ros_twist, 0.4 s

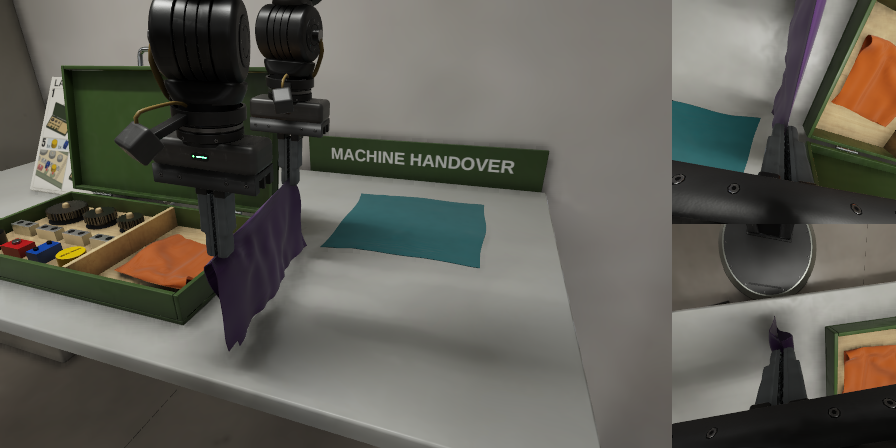R 252 68 152, -3 7 -100, -36 93 7, 2. L 470 153 153, -2 6 -100, -36 93 7, 3. Base. Camera -8 -280 367, 73 53 -42, 58 -82 -2

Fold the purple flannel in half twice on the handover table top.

right_twist: {linear: {x: 0.008, y: -0.020, z: -0.040}, angular: {x: 0.00, y: 0.00, z: 0.00}}
right_gripper: {position: 0.005}
left_twist: {linear: {x: 0.008, y: -0.018, z: -0.040}, angular: {x: 0.00, y: 0.00, z: 0.00}}
left_gripper: {position: 0.006}
cmd_vel: {linear: {x: 0.000, y: 0.000}, angular: {z: 0.000}}
